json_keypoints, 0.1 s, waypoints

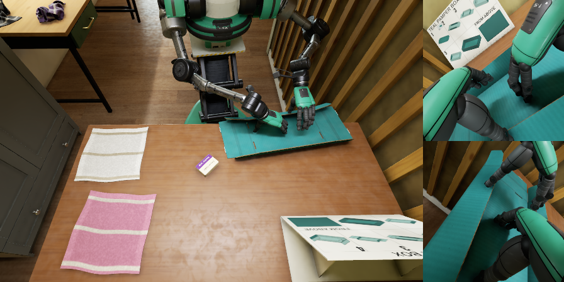R 542 132 14, 2 4 -100, 6 100 4, 96, tips 15 -13 122, 21 106 124, 4 106 125, -13 107 122, -28 104 102. L 539 240 56, 25 -2 -97, -97 6 -25, 96, tips 15 13 123, 21 -106 124, 4 -106 125, -12 -107 122, -28 -104 102. Base. Camera 1051 -212 774, -54 9 -84, 17 99 0
{"right": {"points": [539.0, 127.4, 134.4, 538.6, 74.1, 12.2, 545.2, 189.8, 16.8], "thumb": [15.0, -13.3, 122.4], "index": [21.1, 105.7, 124.2], "middle": [4.2, 106.4, 125.4], "ring": [-12.5, 106.7, 121.6], "little": [-28.1, 104.4, 102.2]}, "left": {"points": [508.7, 242.6, 171.9, 482.9, 243.3, 41.1, 594.9, 236.0, 70.5], "thumb": [15.0, 13.2, 122.7], "index": [21.3, -105.9, 124.1], "middle": [4.2, -106.3, 125.0], "ring": [-12.4, -106.8, 121.6], "little": [-27.6, -104.3, 101.9]}, "base": [0.0, 0.0, 0.000]}

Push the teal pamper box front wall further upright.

{"right": {"points": [540.7, 124.2, 110.0, 538.0, 75.6, -12.5, 544.2, 184.3, -7.3], "thumb": [19.6, 0.4, 125.7], "index": [21.1, 105.6, 124.3], "middle": [5.8, 102.4, 127.0]}, "left": {"points": [512.9, 243.6, 164.5, 492.5, 243.8, 34.1, 597.9, 237.3, 63.7], "thumb": [16.0, -6.4, 126.5], "index": [21.3, -105.9, 124.2], "middle": [4.3, -106.8, 125.5], "ring": [-12.2, -107.0, 121.5]}, "base": [0.2, -0.1, 0.000]}
